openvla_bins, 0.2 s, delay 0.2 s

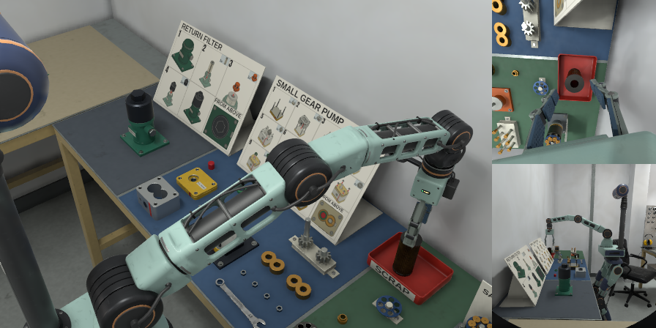R 397 146 1248, -2 75 66, 54 -55 64, 76. Base. Camera 1080, 0 -76 -65

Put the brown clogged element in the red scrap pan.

102 121 105 129 128 128 235 128 128 128
